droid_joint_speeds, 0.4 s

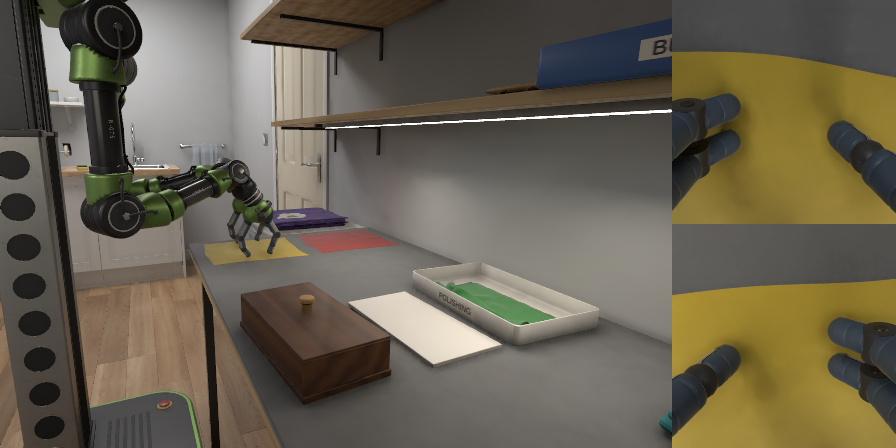R joints -28 -8 114 -20 -73 -149, 437 -70 821, -1 0 -100, -100 5 1, 50, tips 0 -34 145, 12 33 147, -12 33 146. L joints -21 -9 116 -12 -69 -162, 446 106 821, -1 0 -100, 100 -5 -1, 50, tips 0 34 145, 12 -33 147, -12 -33 147. Torso joints 617. Base. Camera 118 -1254 1147, 43 88 -20, 90 -44 1

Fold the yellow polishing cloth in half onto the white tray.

[0.00, 0.00, -0.02, 0.00, 0.01, 0.00, 0.60, 0.000, 0.000, 0.000, 0.000, 0.000, 0.000, 0.000, 0.000, 0.000, 0.00, 0.00, -0.01, 0.00, 0.02, 0.00, 0.60, 0.000, 0.000, 0.000, 0.000, 0.000, 0.000, 0.000, 0.000, 0.000, 0.000, 0.000, 0.000, 0.000]
